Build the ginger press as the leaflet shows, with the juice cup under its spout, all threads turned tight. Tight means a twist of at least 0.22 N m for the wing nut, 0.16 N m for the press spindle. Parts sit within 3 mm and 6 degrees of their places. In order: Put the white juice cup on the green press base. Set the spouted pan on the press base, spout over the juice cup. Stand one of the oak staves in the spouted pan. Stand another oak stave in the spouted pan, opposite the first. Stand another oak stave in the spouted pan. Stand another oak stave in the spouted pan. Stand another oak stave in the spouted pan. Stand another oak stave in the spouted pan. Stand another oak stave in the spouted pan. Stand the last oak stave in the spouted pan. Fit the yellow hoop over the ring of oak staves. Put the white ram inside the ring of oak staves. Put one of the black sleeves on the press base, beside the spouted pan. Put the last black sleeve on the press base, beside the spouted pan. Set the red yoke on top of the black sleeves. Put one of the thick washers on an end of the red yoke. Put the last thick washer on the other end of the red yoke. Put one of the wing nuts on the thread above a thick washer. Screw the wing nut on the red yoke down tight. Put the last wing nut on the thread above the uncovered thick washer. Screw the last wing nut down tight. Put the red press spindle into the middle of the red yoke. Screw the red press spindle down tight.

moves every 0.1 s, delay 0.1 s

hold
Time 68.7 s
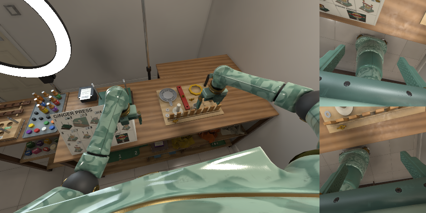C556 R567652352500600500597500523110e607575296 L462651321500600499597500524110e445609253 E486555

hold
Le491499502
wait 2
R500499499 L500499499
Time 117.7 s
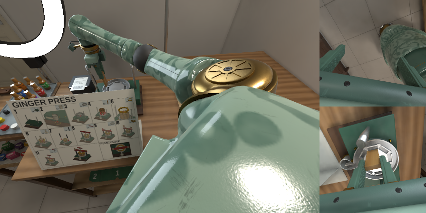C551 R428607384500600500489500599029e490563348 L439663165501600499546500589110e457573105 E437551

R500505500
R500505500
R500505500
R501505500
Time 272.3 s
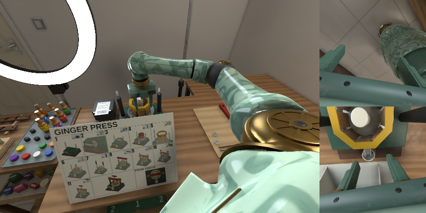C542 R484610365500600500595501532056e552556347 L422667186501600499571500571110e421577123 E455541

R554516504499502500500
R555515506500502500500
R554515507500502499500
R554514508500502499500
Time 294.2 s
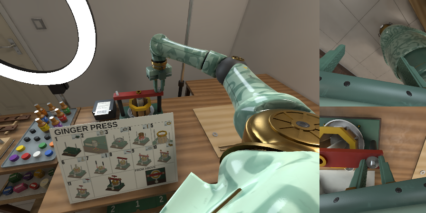C542 R500601388499600500591500541025e559553346 L422667186501600499571500571110e421577123 E455541

R500501500500500500515
hold
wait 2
R501498500
R501495500
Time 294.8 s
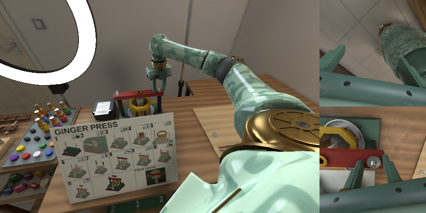C542 R499601388499600500591500541039e559553346 L422667186501600499571500571110e421577123 E455541

R503491496
R508489489
R517491482
R528496476
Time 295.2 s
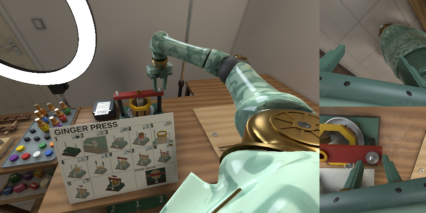C542 R501597386500600500591500541040e561551346 L422667186501600499571500571110e421577123 E455541

R536504475499500500504
R541513477
R544520481
R544525484
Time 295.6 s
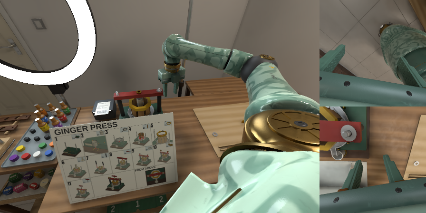C542 R515599376499600500591500541044e578549340 L422667186501600499571500571110e421577123 E455541

R544527486
R544529487
R543530488
R542530488
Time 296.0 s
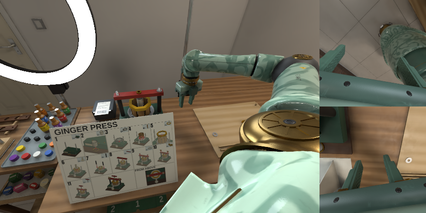C542 R535611370499600500591501541044e594545329 L422667186501600499571500571110e421577123 E455541

R542530488
R543530489
R542530489
R541530488e510494487
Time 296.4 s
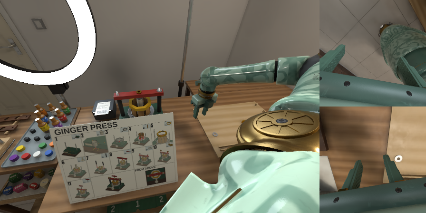C542 R553625364499600499591501541044e602539320 L422667186501600499571500571110e421577123 E455541

R541529487501500499500e509497488
R539528487
R531524489500500500500
R520517493
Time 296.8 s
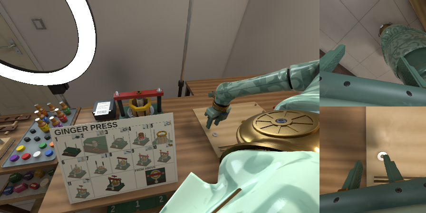C542 R571638359500600500591500541044e606537315 L422667186501600499571500571110e421577123 E455541

R510512497
R503509499
R500506500
hold
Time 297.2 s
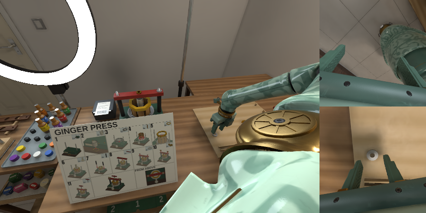C542 R577645357500600500591500541044e606538316 L422667186501600499571500571110e421577123 E455541

hold
hold
R500504500
R499510500
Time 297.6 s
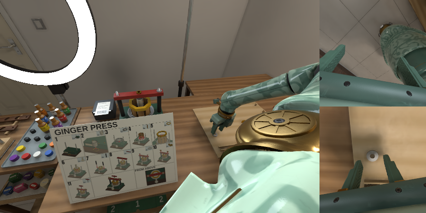C542 R577646357500600500591500541044e606538316 L422667186501600499571500571110e421577123 E455541

R499513500
R499514500
R500511500
R500507500
